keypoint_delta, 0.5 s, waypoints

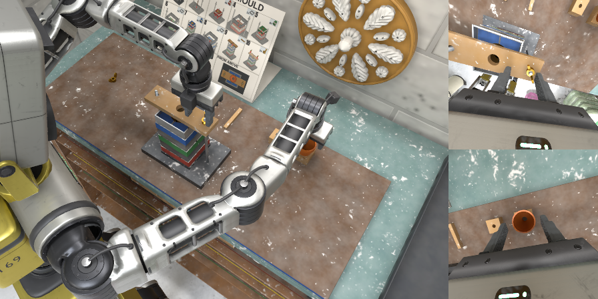R 238 936 641, 18 95 25, 82 0 -57, 68. L -58 797 611, 0 100 0, 86 0 -52, 50. Base. Camera 1893, 0 84 54, 100 0 0

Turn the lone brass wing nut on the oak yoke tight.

R500500500 L471500508505500516491500484 B500500500
